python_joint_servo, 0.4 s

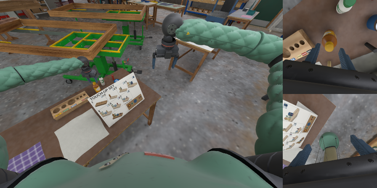R joints 88 50 -80 125 -86 98 -105, 622 -160 1289, 0 0 -100, 0 -100 0, 110. L joints 79 57 -97 91 83 -73 36, 809 422 1005, 0 0 -100, 0 -100 0, 52. Torso joints 887. Base. Head -3 52. Camera 141 -2 1639, 61 -3 -79, -5 -100 0
right.servo_j([1.541, 0.865, -1.394, 2.180, -1.506, 1.708, -1.824])
right.gripper.move(0.110)
left.servo_j([1.371, 0.986, -1.696, 1.596, 1.443, -1.281, 0.635])
left.gripper.move(0.052)
torso.move(0.887)
base.move(0.000, 0.000, 0.000)
head.move(-0.049, 0.899)

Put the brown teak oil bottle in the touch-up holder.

right.servo_j([1.541, 0.865, -1.393, 2.181, -1.505, 1.708, -1.823])
left.servo_j([1.338, 0.976, -1.696, 1.577, 1.425, -1.251, 0.633])
